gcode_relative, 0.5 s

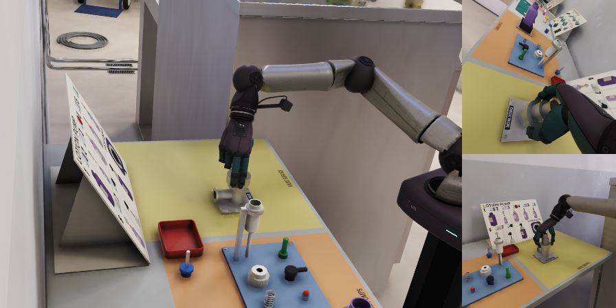R 535 -288 79, 0 -2 -100, 67 75 -2, 52, tips 16 13 124, 24 80 125, 6 80 125, -11 43 56, -22 42 51. Base. Camera 1341 667 821, -55 -68 -48, -81 57 11

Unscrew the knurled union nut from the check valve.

G91 G1 X0.0 Y0.9 Z0.3 A0.1 B0.0 C7.2 S61.8
M100 (thumb) -0.3 -21.0 2.2
M100 (index) 1.3 13.1 1.1
M100 (middle) -0.1 11.8 2.4
